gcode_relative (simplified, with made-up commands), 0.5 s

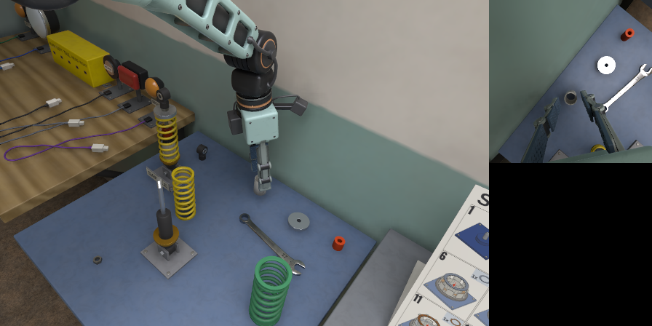R 696 -69 59, 12 -10 -99, -65 -76 0, 50. Base. Camera 214 -333 569, 63 40 -66, 58 -81 6

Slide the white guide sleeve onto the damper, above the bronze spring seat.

G91 G1 X0.9 Y-1.7 Z-11.5
